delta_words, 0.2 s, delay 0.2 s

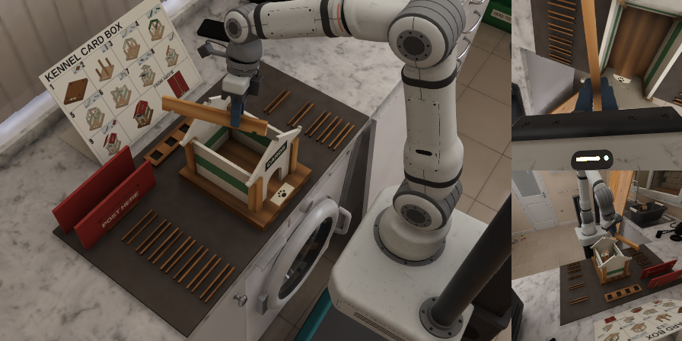R -39 917 805, -10 95 -29, 30 30 91, 11. Base. Camera 1213, 0 81 59, 100 0 0

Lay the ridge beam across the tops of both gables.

R right 53 down 9 away 19 tipnear 4 cw 18 tipleft 2 close 11 B500500500
